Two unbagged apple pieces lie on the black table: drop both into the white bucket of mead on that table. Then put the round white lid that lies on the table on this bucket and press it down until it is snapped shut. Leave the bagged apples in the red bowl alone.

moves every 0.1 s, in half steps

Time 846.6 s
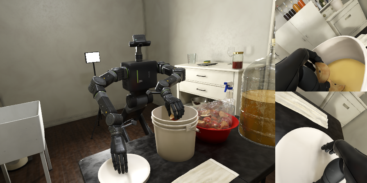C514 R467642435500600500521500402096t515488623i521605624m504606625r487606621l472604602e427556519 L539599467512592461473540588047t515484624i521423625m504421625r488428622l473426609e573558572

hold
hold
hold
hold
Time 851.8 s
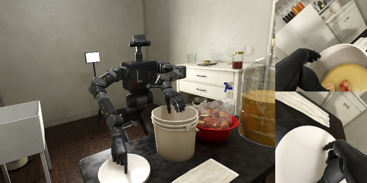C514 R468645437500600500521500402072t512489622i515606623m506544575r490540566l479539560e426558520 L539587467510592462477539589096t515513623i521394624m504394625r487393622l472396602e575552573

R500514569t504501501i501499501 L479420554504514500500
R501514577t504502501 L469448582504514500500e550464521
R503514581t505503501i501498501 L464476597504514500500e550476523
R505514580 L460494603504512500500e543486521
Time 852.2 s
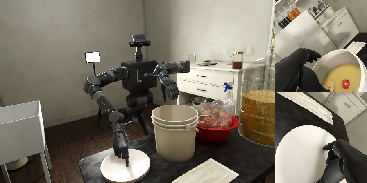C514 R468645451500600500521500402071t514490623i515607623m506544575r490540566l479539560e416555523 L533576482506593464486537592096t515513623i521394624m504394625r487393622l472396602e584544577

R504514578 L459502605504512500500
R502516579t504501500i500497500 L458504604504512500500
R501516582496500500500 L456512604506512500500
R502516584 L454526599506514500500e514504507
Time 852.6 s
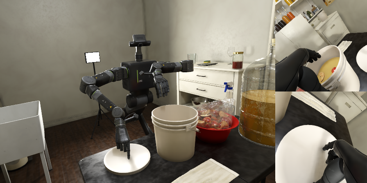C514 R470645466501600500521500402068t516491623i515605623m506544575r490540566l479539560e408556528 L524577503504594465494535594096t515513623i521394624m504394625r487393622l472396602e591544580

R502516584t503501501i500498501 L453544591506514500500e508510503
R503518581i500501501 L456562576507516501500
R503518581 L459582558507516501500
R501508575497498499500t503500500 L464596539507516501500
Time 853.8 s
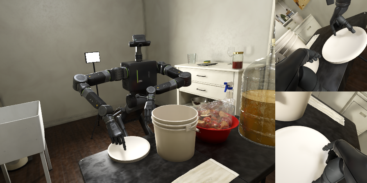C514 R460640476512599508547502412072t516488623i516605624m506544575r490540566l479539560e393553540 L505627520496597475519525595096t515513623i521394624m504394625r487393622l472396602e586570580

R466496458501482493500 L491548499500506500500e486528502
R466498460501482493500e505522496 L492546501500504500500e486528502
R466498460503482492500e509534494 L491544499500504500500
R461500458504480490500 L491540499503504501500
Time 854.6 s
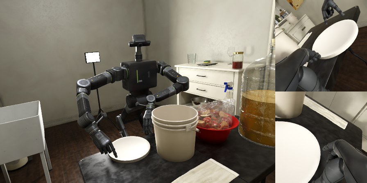C514 R446640459520597516566499425072t516488623i516605624m506544575r490540566l479539560e400561535 L502642519494597476524524594096t515513623i521394624m504394625r487393622l472396602e583578581

hold
hold
hold
hold
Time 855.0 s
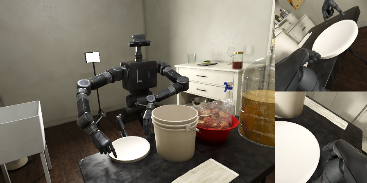C514 R446640459520597516567499426072t516488623i516605624m506544575r490540566l479539560e400561535 L502642519494597476524524594096t515513623i521394624m504394625r487393622l472396602e583579581

hold
hold
R503496501
hold
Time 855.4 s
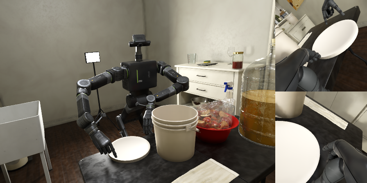C514 R446640458520597516567499426072t516488623i516605624m506544575r490540566l479539560e400561534 L502642519494597476524524594096t515513623i521394624m504394625r487393622l472396602e583579581

hold
hold
hold
hold
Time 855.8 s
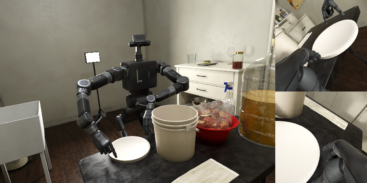C514 R446640458520597516567499426072t516488623i516605624m506544575r490540566l479539560e400561534 L502642519494597476524524594096t515513623i521394624m504394625r487393622l472396602e583579581

hold
hold
hold
hold
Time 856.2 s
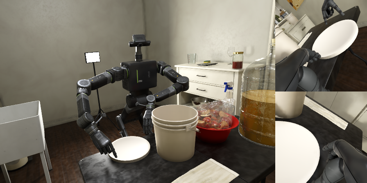C514 R446640458520597516567499426072t516488623i516605624m506544575r490540566l479539560e400561534 L502642519494597476524524594096t515513623i521394624m504394625r487393622l472396602e583579581

hold
hold
hold
hold
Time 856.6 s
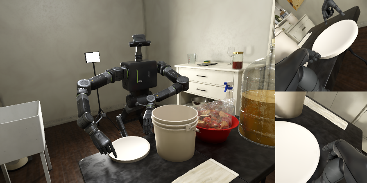C514 R446640458520597516567499426072t516488623i516605624m506544575r490540566l479539560e400561534 L502642519494597476524524594096t515513623i521394624m504394625r487393622l472396602e583579581

hold
hold
hold
hold
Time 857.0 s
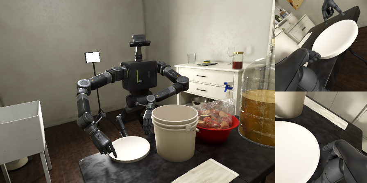C514 R446640458520597516567499426072t516488623i516605624m506544575r490540566l479539560e400561534 L502642519494597476524524594096t515513623i521394624m504394625r487393622l472396602e583579581

hold
hold
hold
hold
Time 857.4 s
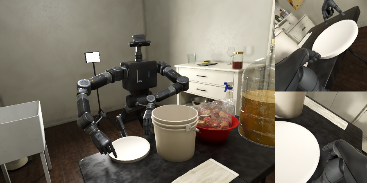C514 R446640458520597516567499426072t516488623i516605624m506544575r490540566l479539560e400561534 L502642519494597476524524594096t515513623i521394624m504394625r487393622l472396602e583579581

hold
hold
hold
hold
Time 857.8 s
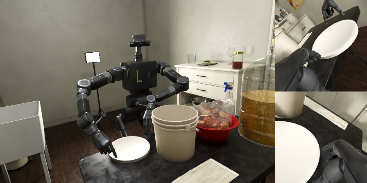C514 R446640458520597516567499426072t516488623i516605624m506544575r490540566l479539560e400561534 L502642519494597476524524594096t515513623i521394624m504394625r487393622l472396602e583579581

hold
Li499500500m500505500r500501500
Li497500500m500529496r500519501l500505503
Li496500500m501553477r501549489l502531506
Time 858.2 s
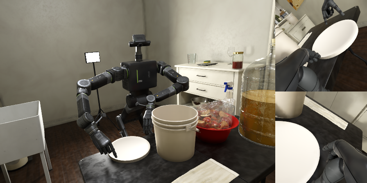C514 R446640458520597516567499426072t516488623i516605624m506544575r490540566l479539560e400561534 L502642519494597476524524594096t515513623i520394624m504403625r487398622l472397603e583579581

Li495501500m502552460r502563460l506560489
Lm502531456r502543449l507557460
Lm502511471r502517460l506530453
Lr501501481l502506471
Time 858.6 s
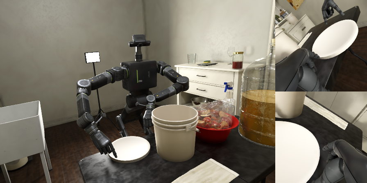C514 R446640458520597516567499426072t516488623i516605624m506544575r490540566l479539560e400561534 L502642519494597476524524594072t515513623i515395624m506456578r490460573l479462571e583579581

Ll500499490
R502498504 Lm500500499r500499497l500499497
R504506498 L500508496r500500498l500500497
R504514494 L500520489
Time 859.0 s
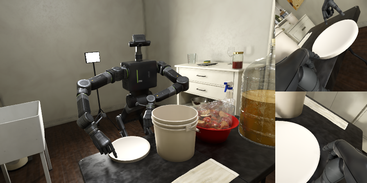C514 R446640458520597516567499426072t516488623i516605624m506544575r490540566l479539560e400562534 L502642519494597476524524594072t515513623i515395624m507457574r490459567l479461561e582579581

R503524492 L500532489l500500499
R503532497 L500538494
R503528501 L499534498
R502518504 L500526500
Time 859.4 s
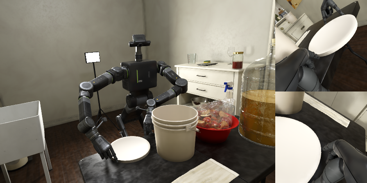C514 R447647457520597517567499426072t516488623i516605624m506544575r490540566l479539560e404566532 L502650517494597477524524594072t515512623i515395624m506457574r490460566l479461560e580584582

R505508507 L501512502e495504498
R508500510
R509496511 L497498499
R511496511 L495498498e493510503
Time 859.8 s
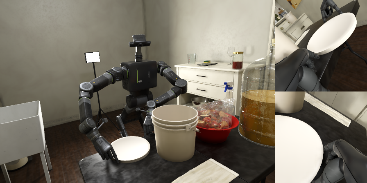C514 R448648458520597516567499426072t515488623i516605624m506544575r490540566l479539560e403566533 L501652517494597476524524594072t515512623i515395624m506457574r490460566l479461560e579584582

R507498508 L494498496e491516506
R504498505i500501500 L495498493501500502500e491518506
L493496494e491516504
L492496497i501498499e491516504
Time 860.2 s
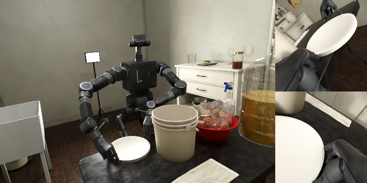C514 R449648458520597516567499425072t515487623i515606624m506544575r490540566l479539560e403566533 L500652515494597477524524594071t515512623i514397624m506457574r490460566l479461560e578588583

Li502496499e493510503
hold
L498498501i503493498
R504498505 Li503493498
Rt502501500i502500500 Li503492497
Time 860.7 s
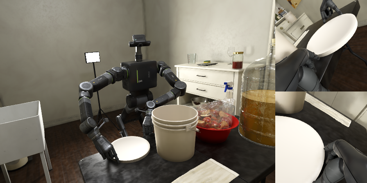C514 R449648458520597516567499425073t514487623i514606624m506544575r490540566l479539560e403566533 L500652515494597477523524594070t515512623i514398625m506457574r490460566l479461560e577589584

hold
Rt502501501 Li503492497
R507498508t503502501 L496496500i503491497e492506501
R508496510i503502500 L495496498i503490496e491512504
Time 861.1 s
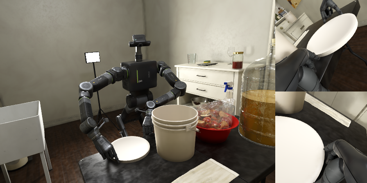C514 R449648458520597516566499425072t514487622i514604624m506544575r490540566l479539560e403566533 L500652515494597477523524594070t515512623i515398625m506457574r490460566l479461560e577590584

R508494510 L495494498i503489496e491512504
R508488510 L493488499i503488496e493512503
R510476509t505502501i504501500 L493474499e497510503
R510470509i505500501 L494468500i504486495e498508505
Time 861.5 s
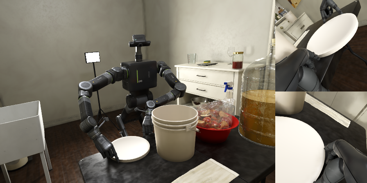C514 R449646459519597516566499425072t513488623i514606623m506544575r490540566l479539560e402564534 L499650514494597477523524594069t515512623i514399625m506457574r490460566l479461560e577593586

R510478509501498497500t506501501 L496476502i504485494e497504503
Li504484494
Rt507501500 Li505484494
R509498507502498499500t508500500i505498501
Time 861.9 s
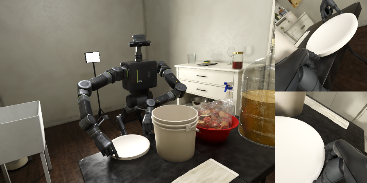C514 R449644459520597516566498425072t513489623i514607623m506544575r490540566l479539560e401563534 L500648515494597477523524595071t515512623i514397625m506457574r490460566l479461560e577593587

Rt508500500 L493492499i505484493
Rt508500501i505497502
Ri505497502
Rt508501501 Li506484494
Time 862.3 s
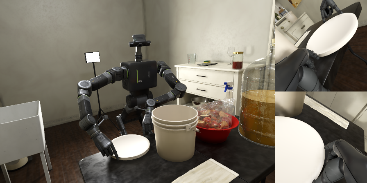C514 R448644458520597516566499425072t514488623i515607623m506544575r490540566l479539560e401563534 L500648515494597477522524595071t515512623i514396623m506457574r490460566l479461560e577593587

R510492509 L493486499i506484494
R508476510t508501501 L491470499i506486494
R507454512i506497502 L489448500i507488495
R505430511t508501501 L486424502i507489496
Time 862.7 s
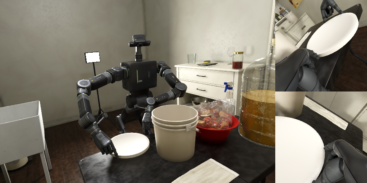C514 R448641458520597516566499425073t515487623i515606623m506544575r490540566l479539560e399561535 L499645514494597477522524595071t515512623i514396623m506457574r490460566l479461560e578592586

R505412511 L487408501i506491498e504452472
R505404511502498499500t508502501 L488400498500506500500i506493499e505442470
R505400513502500499500 L493398499i506494499e506440474
R506398510 L495394498500508500500i505494499e506440478
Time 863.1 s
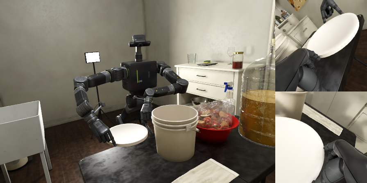C514 R447621459520597516565499424073t515487623i516606624m506544575r490540566l479539560e394555539 L498625514494597477523524594069t515512623i516401625m506457574r490460566l479461560e580582581

R506398510502502499500i504497501 L497394499i504493499e507440480
R508398510t508503501i503497501 L499396498498506501500i504493499e505440481
R506398510502502499500 L501396497500506500500i503492498
R508398510502502499500i502498501 L501396497500506500500
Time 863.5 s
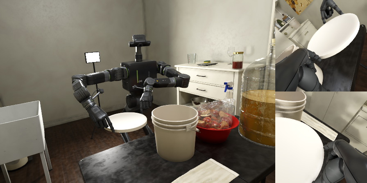C514 R446601460520597516564499423073t516487623i517605624m506544575r490540566l479539560e391551542 L499605514493597477526524594066t515513623i517406626m506457574r490460566l479461560e583570578

R516400507500504500500i501498501 L511398495500506500500
R532404504t507504502 L527406493500506500500i502489498
R556420501499504498500t507504502 L552420490500508500500i502490498e537450511
R580444495i501498500 L574446485
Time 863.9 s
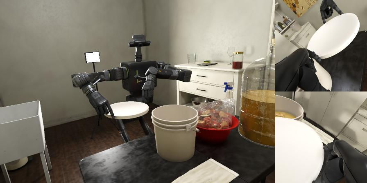C514 R451583460521597515562499422073t515487623i517605624m506544575r490540566l479539560e393547540 L505587512493597478528523593067t515513623i516405626m506457574r490460566l479461560e587560579

R595468494502504499500i501498500 L590468483498506501500i502491498
R600484491i500498500 L596486480498506501500
R602492491500504500500t507504502 L596492480
R601494489i501496501 L596494480500506500500i502491498
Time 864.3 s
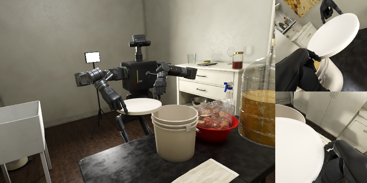C514 R467579457521597515561499421073t515487623i516605623m506544575r490540566l479539560e402545532 L522583508492597477530524592067t515513623i516405626m506457574r490460566l479461560e599559586

R602496491499504498500t507505502i501495502e554486463 L596496482500506500500
R600496491i501493503 L596496482500506500500e541496537
R602494491499504498500i501492503 L596496482e537494537
R602494491500504500500i501491503 L596494482498506501500e531494533
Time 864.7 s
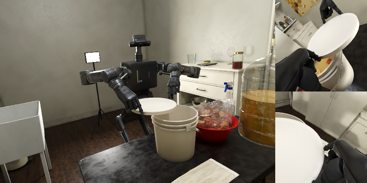C514 R489579454522597515559499419072t515487623i515604624m506544575r490540566l479539560e413542525 L545583504492597478533524592067t515513623i516405626m506457574r490460566l479461560e609559595

R602498491500504500500i501491502 L596498482i502492498
R600498491 L596496480498506501500
R592500493499504498500t506507502 L586500482
R575510498i502495501 L566510488i502493499
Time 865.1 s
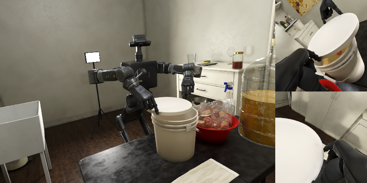C514 R508580451521597515557500418071t516486623i514600625m506544575r490540566l479539560e428541519 L565583500491597478535524591067t515513623i515405626m506457574r490460566l479461560e613559600

R554518500 L543520493
R531522502i502494502 L520522496500504500500
R515518505t505507503i503493502 L502518499
R507508506i503492502
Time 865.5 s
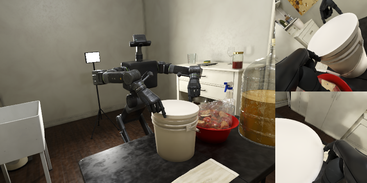C514 R514584450522597514557499418071t516487623i515601625m506544575r490540566l479539560e433543518 L572588498491597478536524590067t515513623i515405626m506457574r490460566l479461560e614562602

hold
Rt505508503 L494496502
R507498506500500500500t504508503i502492502 Li503491498
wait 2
R507496508i502492502 Li502491498
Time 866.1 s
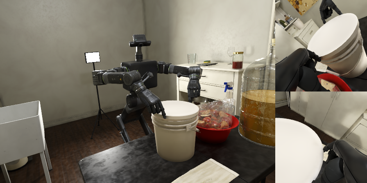C514 R514585450522597514556499417069t515488623i515599625m506544575r490540566l479539560e433543518 L572589498491597478536524590067t515513623i516405626m506457574r490460566l479461560e614562602

hold
Li502490497
hold
hold
Li502490498
hold
Li502492499
hold
Li502493499
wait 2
Ri502494501
hold
R506500504t505506502 L496496500
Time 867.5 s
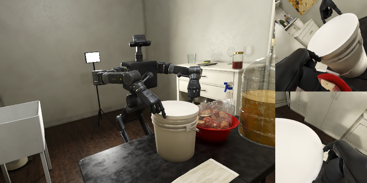C514 R514585450522597514556499417068t515488623i515599625m506544575r490540566l479539560e433543518 L572589498491597478536524590066t515513623i516406626m506457574r490460566l479461560e614562602

R507502501 L494498496i502491498
R506506500i503493502 L494500496
R507508501 L492502497
R507510506 L494504500i502491498
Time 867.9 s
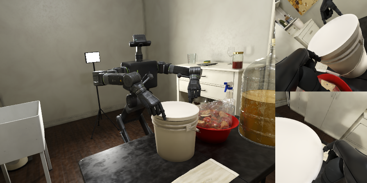C514 R514587449522597514556499417068t515488623i516599626m506544575r490540566l479539560e434544517 L572589497491597478536524590066t515513623i515406626m506457574r490460566l479461560e614563601

R507510508 L494504500
R507508508i502493502 L494504502
R507506506 L494504502
L494502502i502490497
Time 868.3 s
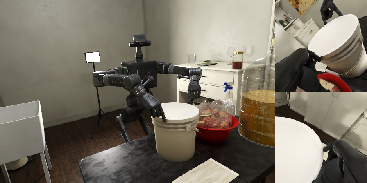C514 R514589449522597514556499417068t515488623i516598626m506544575r490540566l479539560e434545517 L572591497491597478536524590067t515513623i515405626m506457574r490460566l479461560e614564601

hold
R507496508i502495501
Rt504505502 Li502491498
Ri501496501 Li502492499
Ri501496501 Li502493499
Ri502497501
Li503494499
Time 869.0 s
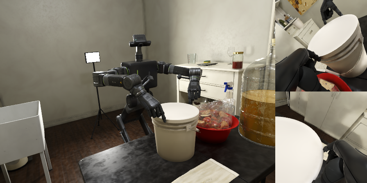C514 R514589449522597514556499417068t515489623i515599626m506544575r490540566l479539560e434545517 L572591497491597478536524590067t515513623i515405626m506457574r490460566l479461560e614564601

Rt505504501 Li502494499
Li502494499
Rt505503501i502497500 Li502494499
hold
Ri501498500
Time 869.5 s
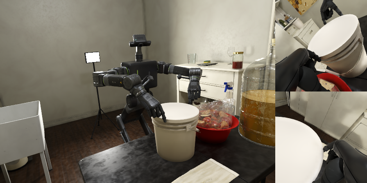C514 R514589449522597514556499417068t515488623i516599625m506544575r490540566l479539560e434545517 L572591497491597478536524590066t515513623i516406626m506457574r490460566l479461560e614564601

hold
Ri501497501
Ri501495501
Ri501494502
R507500506t505503501 L494500502
R507506506i502494502 L494504502
R502506504 L500504504
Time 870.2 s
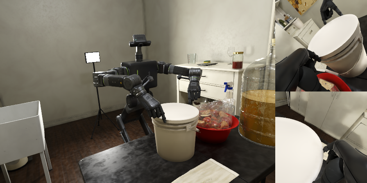C514 R514590449522597514556499417068t515488623i515598626m506544575r490540566l479539560e434546517 L572592497491597478536524590066t515513623i516406626m506457574r490460566l479461560e613564601

R495500498 L506500510
R486496493 L515498515
R480494489 L521496520i500497499
R478482488t499500500i499505499 L523488519i498496499
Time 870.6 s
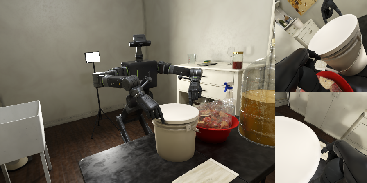C514 R512590447522597514557499418063t520491624i517593627m506544575r490540566l479539560e433546517 L574592500491597478536524590069t515513623i518400625m506457574r490460566l479461560e615565604

R483468490t496497499i498511497 L519476516i498495499
R504460505t496497499i498511497 L497470503e500480496
R531464524 L473474487
R552476537e516480498 L453482476
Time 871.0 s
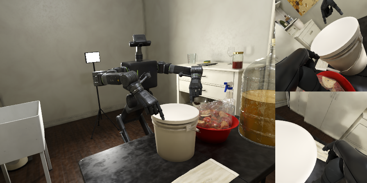C514 R512584448522597514556499417071t516488623i515605624m506544575r490540566l479539560e434544517 L574588500490597478536524590072t515513623i516395624m506457574r490460566l479461560e615562603

R558490541e520484496 L449492471
R552502537e518488497 L458500476
R537506528e511498500 L472506485
R518506517 L488508496
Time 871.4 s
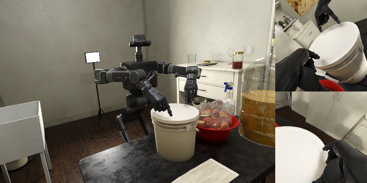C514 R522584454522597514556499417071t516488623i515605624m506544575r490540566l479539560e437541517 L566587495490597478536524590072t515513623i516395624m506457574r490460566l479461560e610561597

hold
R502498504
hold
hold
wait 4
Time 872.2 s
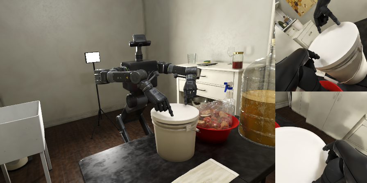C514 R523584455522597514556499417071t516488623i515605624m506544575r490540566l479539560e437542517 L565588494491597478536524590072t515513623i516395624m506457574r490460566l479461560e610561597

R502506504 L503504501
R500516504 L503512501
R500518504 L502516504
R499514503 L500512504
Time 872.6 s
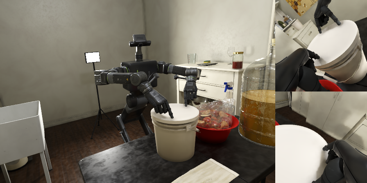C514 R523587455522596514556499417072t516488623i515605624m506544575r490540566l479539560e436543517 L565591494490597478536524590072t515513623i515394624m506457574r490460566l479461560e610563597

R501512502 L500512504
R502516504t499500500 L501514502
R502520504 L501516502
R501522502 L500516500
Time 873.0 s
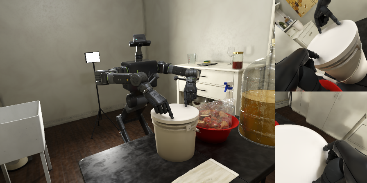C514 R523588455522596514556499417073t515487623i515606624m506544575r490540566l479539560e437544517 L565592495490597476536526590073t515513623i515392623m506457574r490460566l479461560e610564598

R501524502t499501500 L500518500i500503501
R500526504 L500518500i500504502
R500526504 Li500505502
Ri501501500 Li501507502
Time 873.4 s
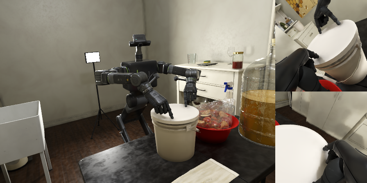C514 R523588455522596515556500417073t515487622i515606624m506544575r490540566l479539560e438544517 L565592495490596475536527589074t515512623i515391622m506457574r490460566l479461560e610565598

Rt499502501 Li501507503
Li501508503
hold
Rt499503500 Li501509503
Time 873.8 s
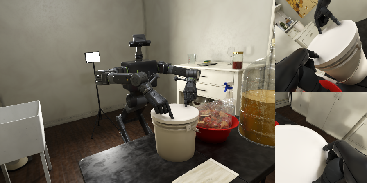C514 R523588455522596515556500417073t515487623i515606624m506544575r490540566l479539560e438544517 L565592494490596475536527589073t515512623i515391622m506457574r490460566l479461560e610565598

Li501509503
R500516504 L500506500i501510503
R500498504 L500486500i501510504
R494472502 L501458502
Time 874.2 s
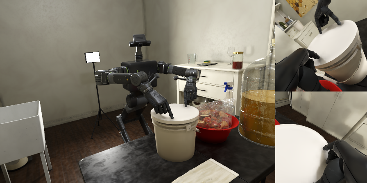C514 R523587455521597515556501417071t515489623i516607623m506544575r490540566l479539560e438544517 L565591494490597477536525590071t515512623i516397624m506457574r490460566l479461560e610564597

R483440500t498503501 L503428507i501509503
R464426502t500500501i500499500e473470509 L511418528i500499500
R441438505t501498500e458476513 L526434552i500494498e533464534
R428456503t501498500e452488515 L539456568i499493498e543478552
